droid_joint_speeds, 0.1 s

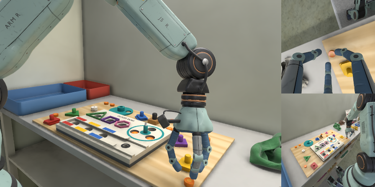R joints 46 26 100 -9 49 -78, 280 -395 842, -21 -14 -97, 75 61 -25, 41, tips 0 -28 147, 25 14 147, -25 14 147. Torso joints 164. Base. Camera -139 -562 1130, 76 60 -24, 62 -78 3

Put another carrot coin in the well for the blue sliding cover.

[0.00, 0.05, -0.02, -0.03, -0.02, 0.19, 0.71, 0.000, 0.000, 0.000, 0.000, 0.000, 0.000, 0.000, 0.000, 0.000, 0.000, 0.000, 0.000, 0.00]
